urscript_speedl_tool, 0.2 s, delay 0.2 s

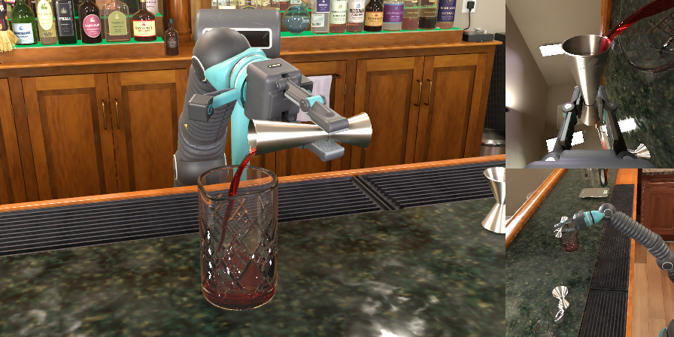R 80 187 576, 52 21 -83, -7 98 20, 20. Camera 1347, 0 36 93, 100 0 0

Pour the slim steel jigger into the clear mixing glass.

speedl(in_tool([0.021, -0.060, -0.015, 0.24, -0.16, 0.68]), a=5)
rq_move(255)
